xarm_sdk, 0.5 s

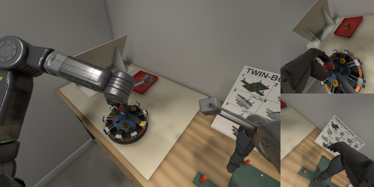R 528 -232 1073, 0 0 -100, 100 0 0, 96, tips 15 -12 123, 21 106 124, 4 106 125, -13 107 122, -28 104 102. L 478 161 985, 0 0 -100, -34 -94 0, 28, tips 15 -25 124, 24 -68 125, 6 -68 125, -10 -41 66, -21 -39 60. Base. Camera 282 -162 1398, 51 53 -68, 67 -74 -8
right.set_servo_cartesian([527.9, -232.1, 1073.2, -179.9, 0.0, 90.0])
right.set_gripper_position(850)
right.move_thumb(14.9, -12.0, 123.1)
right.move_index(21.1, 105.6, 124.2)
right.move_middle(3.9, 106.3, 125.3)
right.move_ring(-12.5, 106.7, 121.6)
right.move_little(-28.1, 104.4, 102.2)
left.set_servo_cartesian([478.4, 161.3, 985.3, 180.0, 0.0, -20.0])
left.set_gripper_position(246)
left.move_thumb(14.7, -24.9, 124.3)
left.move_index(23.9, -67.6, 125.4)
left.move_middle(6.2, -67.8, 125.4)
left.move_ring(-9.8, -40.6, 65.8)
left.move_little(-20.9, -39.0, 59.7)
base.move(0.0, 0.0, 0.0)

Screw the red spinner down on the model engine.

right.set_servo_cartesian([527.5, -232.2, 1073.6, -179.9, 0.0, 90.0])
left.set_servo_cartesian([478.0, 161.3, 985.5, 180.1, 0.0, -38.2])
left.set_gripper_position(81)
left.move_thumb(15.8, -35.8, 122.1)
left.move_index(23.2, -60.8, 124.3)
left.move_middle(6.3, -61.1, 123.7)
left.move_ring(-9.8, -40.6, 63.8)
left.move_little(-20.9, -39.1, 57.7)
